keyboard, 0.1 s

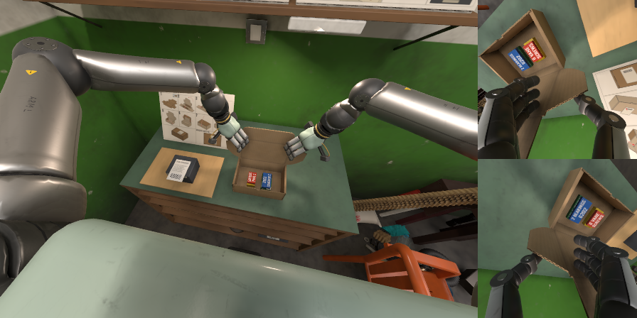R 241 526 411, -24 95 18, -92 -16 -37, 49, tips 0 -32 144, 23 34 146, 0 34 146, -23 34 146. L -15 523 461, 28 96 8, -71 15 69, 54, tips 0 36 145, 23 -36 147, 0 -36 147, -23 -36 146. Base. Head 11 54. Camera 1532, 0 82 58, 100 0 0

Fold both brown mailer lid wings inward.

R> a2 r3 s3 i1 e6 j5 z5 thumb 0 -4 0 index 0 2 1 middle 0 2 1 ring 0 3 1 L> d1 r2 s5 k1 q6 l5 x20
